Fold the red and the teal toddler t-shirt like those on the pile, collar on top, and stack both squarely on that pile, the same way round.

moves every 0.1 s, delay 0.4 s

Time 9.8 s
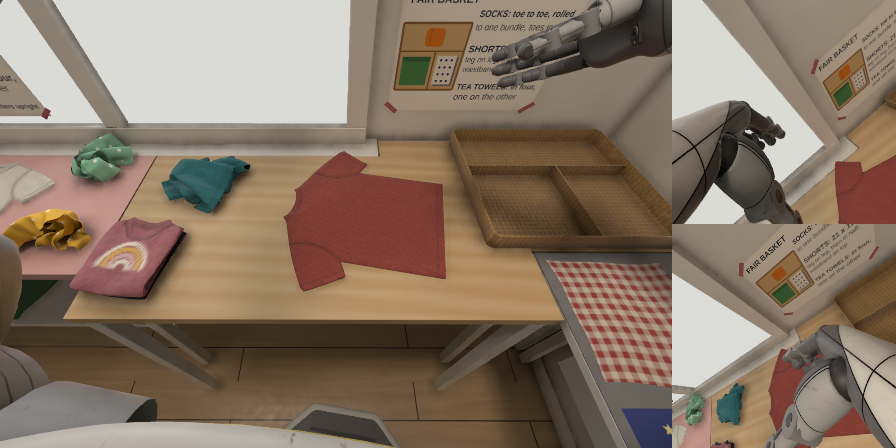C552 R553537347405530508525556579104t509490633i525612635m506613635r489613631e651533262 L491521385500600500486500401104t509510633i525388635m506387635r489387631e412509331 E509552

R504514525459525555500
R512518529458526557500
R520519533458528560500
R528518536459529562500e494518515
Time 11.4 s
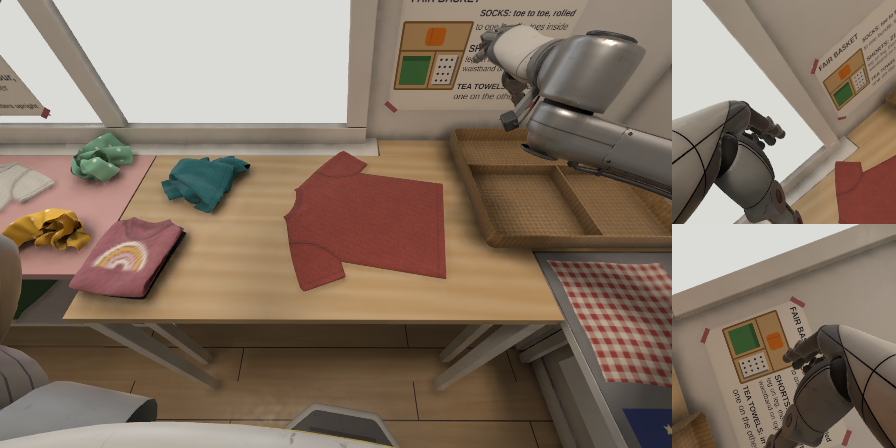C552 R578569392532576556459458581104t509490633i525612635m506613635r489613631e639557286 L491521384500600500486500401104t509510633i525388635m506387635r489387631e412509331 E509552

R490516484484514513500
R491512486487511509500
R493508489490508506500
R495505492493505504500
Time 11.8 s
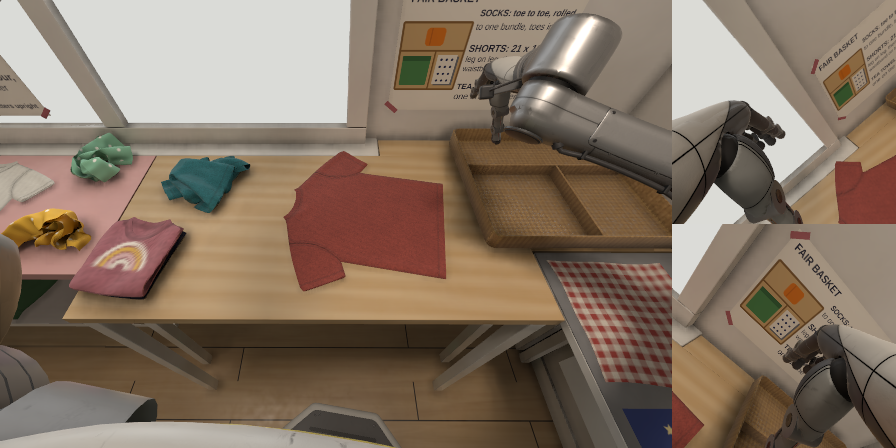C552 R575583386512597521500479598104t509490633i525612635m506613635r489613631e634561292 L491521384500600500486500401104t509510633i525388635m506387635r489387631e412509331 E509552

R497502495496503502500
hold
hold
hold
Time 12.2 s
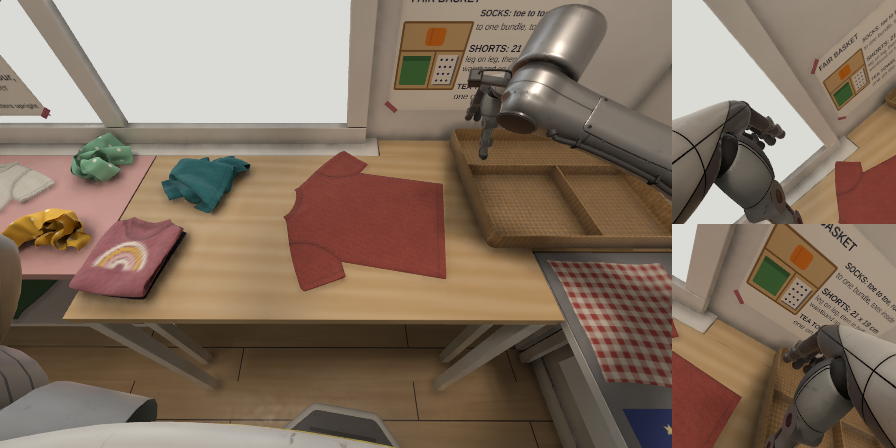C552 R571588380501600502517498599104t509490633i525612635m506613635r489613631e631563295 L491521384500600500486500401104t509510633i525388635m506387635r489387631e412509331 E509552

hold
R499499498
R499498498
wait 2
L500500499
